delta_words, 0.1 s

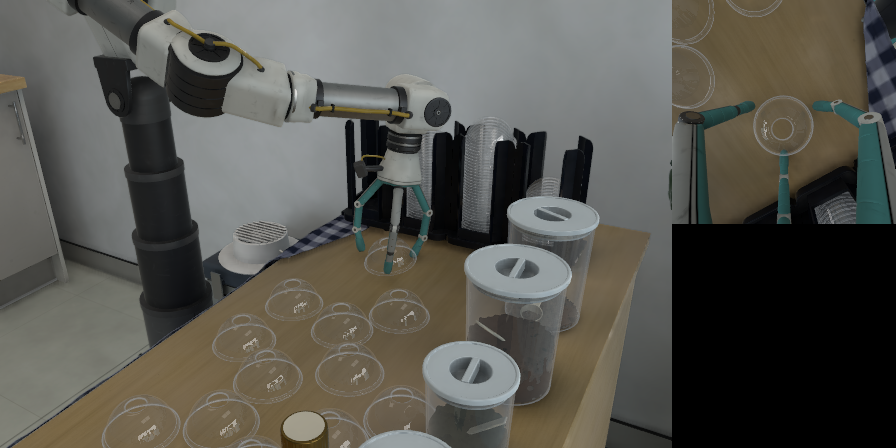R 73 558 1054, -14 99 -7, 7 8 99, 99, tips 0 -56 199, 49 28 200, -48 28 200. Base. Camera 579, -2 42 91, 100 4 0

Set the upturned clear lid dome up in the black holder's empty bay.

R right 3 down 2 away 2 tipright 1 open 3t500499500i502501500m498501500 B500500500
